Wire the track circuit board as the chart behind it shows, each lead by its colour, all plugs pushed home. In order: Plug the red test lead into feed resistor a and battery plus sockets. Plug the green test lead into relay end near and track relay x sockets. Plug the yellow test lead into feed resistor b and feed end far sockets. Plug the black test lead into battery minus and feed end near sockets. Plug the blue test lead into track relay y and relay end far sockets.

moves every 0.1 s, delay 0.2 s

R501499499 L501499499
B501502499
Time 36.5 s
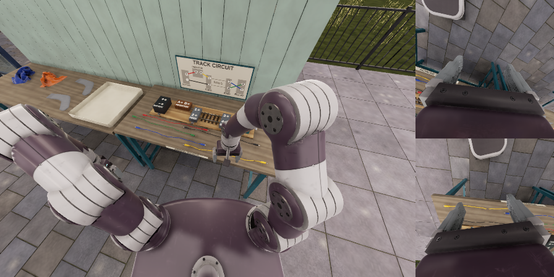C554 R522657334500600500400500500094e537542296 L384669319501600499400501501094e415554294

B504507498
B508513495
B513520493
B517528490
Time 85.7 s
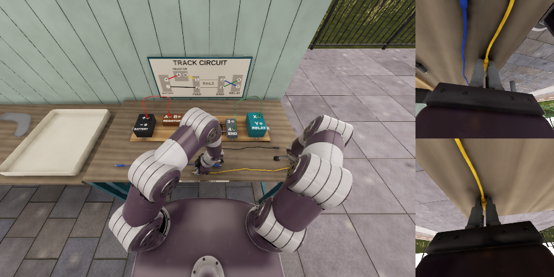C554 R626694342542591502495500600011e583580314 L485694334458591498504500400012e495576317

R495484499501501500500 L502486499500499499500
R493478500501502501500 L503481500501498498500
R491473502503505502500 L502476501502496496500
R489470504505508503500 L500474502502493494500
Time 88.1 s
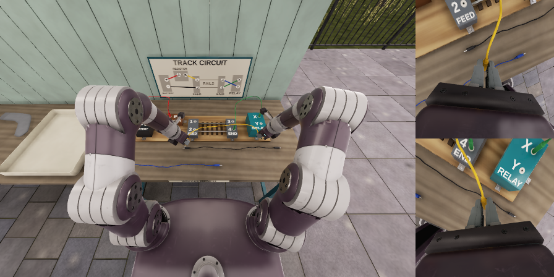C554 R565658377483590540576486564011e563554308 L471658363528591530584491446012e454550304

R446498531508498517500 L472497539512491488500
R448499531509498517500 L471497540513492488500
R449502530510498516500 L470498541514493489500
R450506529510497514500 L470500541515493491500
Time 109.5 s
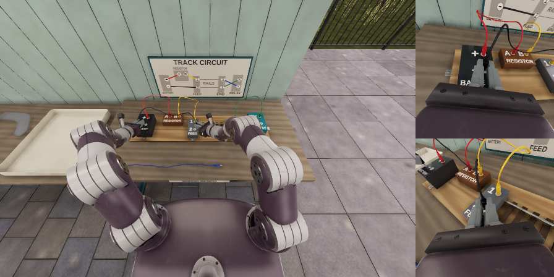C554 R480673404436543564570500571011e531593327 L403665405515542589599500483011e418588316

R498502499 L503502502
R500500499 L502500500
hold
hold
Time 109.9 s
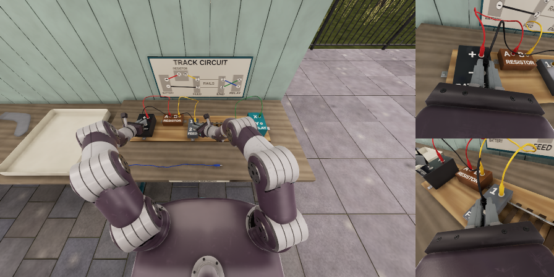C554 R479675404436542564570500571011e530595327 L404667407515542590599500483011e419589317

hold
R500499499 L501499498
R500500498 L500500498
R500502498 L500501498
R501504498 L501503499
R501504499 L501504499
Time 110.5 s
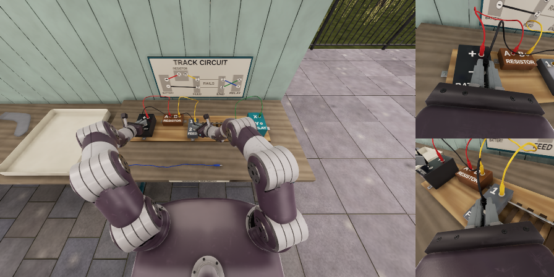C554 R478675404436542564570500571011e529595327 L403667407515542589599500483011e419589317

R501504499 L501503499
R501503499 L501503498
R501503499 L501503498
hold
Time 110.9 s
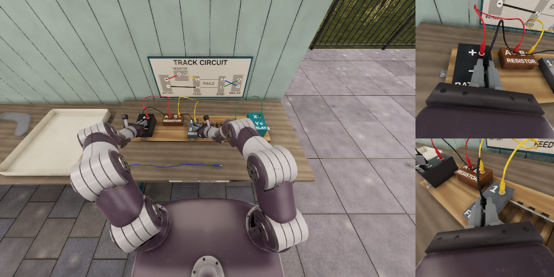C554 R478677404435542564570500571011e529597328 L403669407515541590599500483011e418591317

L501502499
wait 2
R501505499 L501505498
R501508499 L501508498
R501510499 L501511498
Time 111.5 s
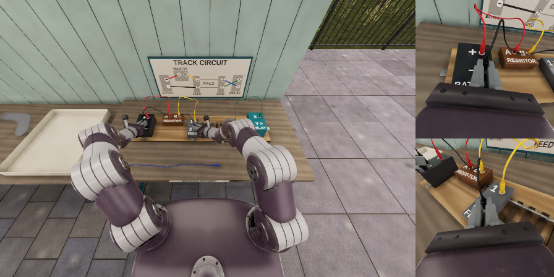C554 R478677404435542564570500571011e529597328 L403669407515541590599500483011e418592318

R501512499 L501512499
R501515499 L501516499
R501516499 L501517498
R501514499 L501515498
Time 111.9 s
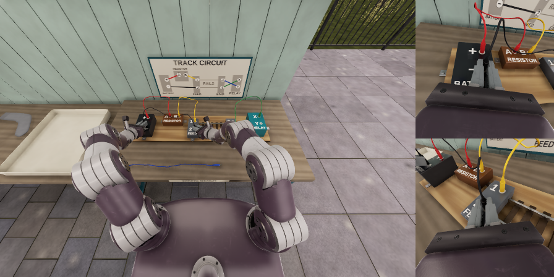C553 R478680405435540564570500571011e529601330 L403671408515539591599501483011e417595320

hold
hold
R501509499 L501508498
R501504499 L501504498
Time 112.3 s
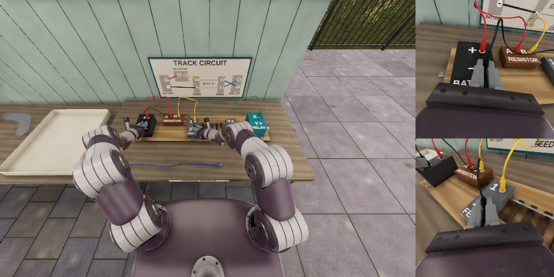C553 R478680406434539565570500571011e528602331 L403672409515538591599501483011e416596320

R501500499 L501500498
R501497499 L501497498
L501496498
hold
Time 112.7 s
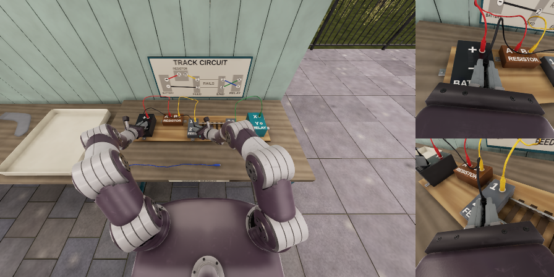C554 R478680404435542564570500571011e529599328 L403671407515541590599500483011e418593318

hold
R500497499501500500518 L501496498500500500518
hold
R501498499
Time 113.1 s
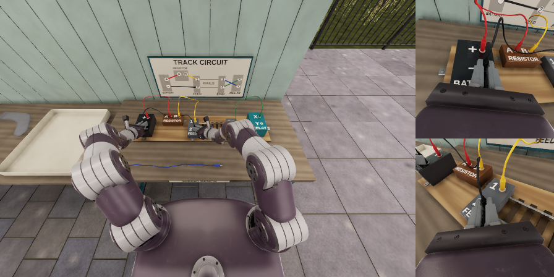C554 R479680403436543564570500571011e529598327 L404671406515542589599500483011e418592317

hold
hold
hold
R502498498 L501498497
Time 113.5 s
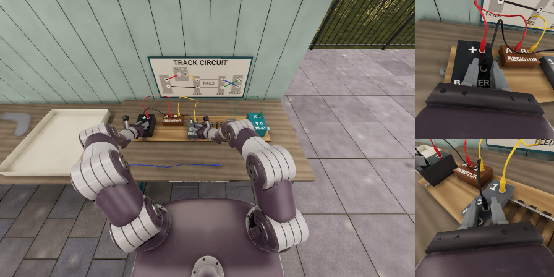C554 R478679404436542564570500571029e529598328 L403671407515542589599500483029e418592318

R504496495 L500495494
R507493492499500500500 L499493490500501501500
R510489488499499500500 L499491485499501502500
R511485484497498498500 L498490481496502503500
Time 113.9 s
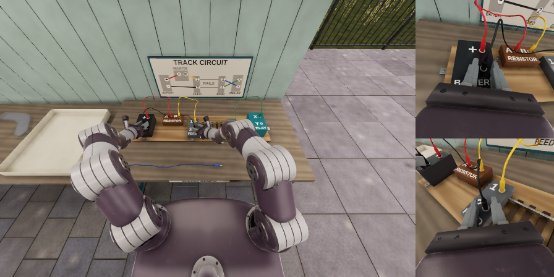C554 R479679403436543564570500571029e530596327 L403670405515542589599500483029e418591316

R512483480495496496500 L496489479493504506500
R511480477492493494500 L496490479491507508500
R509478474490491493500 L495492480488508510500
R509479474489490491500 L495494481486508511500
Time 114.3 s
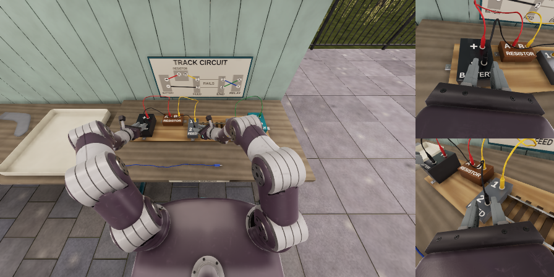C554 R484673396435548559568501574029e533585324 L402666398516549586598505479029e417582312

R509482474489491490500 L495494481486509512500
R509487475491492488500 L495495480486509513500
R509492475492492486500 L494495480487509513500
R510496475494493484500 L494497480487509513500
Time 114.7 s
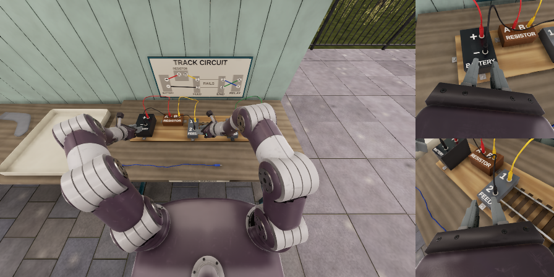C554 R487665386436564542558504581029e535570320 L399664390517566573592515465029e418573310

R510499476496494483500 L494498480487509514500
R510501477496494483500 L493499481488509515500
R511502477495493483500 L493500481489509515500
R511502477495493484500 L493500480489508515500
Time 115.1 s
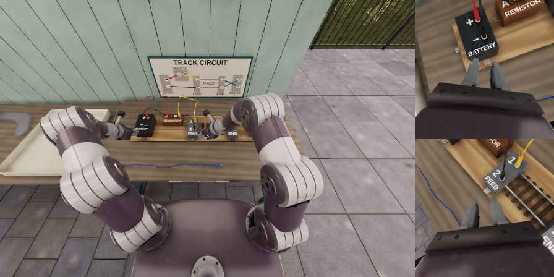C554 R491663376449580532551498586029e533561316 L396663382511581558583525450029e419566309

R510502477494492485500 L493500480489508515500
R510502477492492486500 L493500480489509515500
R511502477491492486500 L493501480488510514500
R511502476491491486500 L493500480488510513500
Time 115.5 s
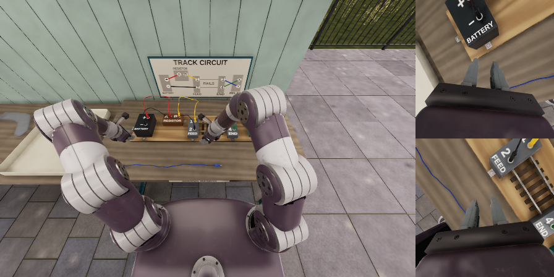C554 R495664367465591520540495591029e530556315 L393664374499590544570533436029e422561309

R511501477491491486500 L493500479488511512500
R511503478492492485500 L493500478487511512500
R511505480493492485500 L492500478487511512500
R510508482495492484500 L492500479487511512500
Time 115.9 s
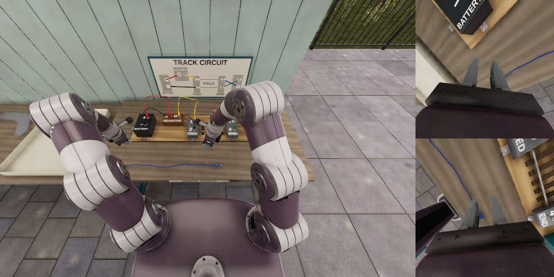C554 R498665358479598507530500596029e528554314 L390664367489594532555532423029e423558309

R509511485497492484500 L492501479487512512500
R509514487498493484500 L492504479487512511500
R509516488499493483500 L492509479488512510500
R508516489499492483500 L493515479488512510500
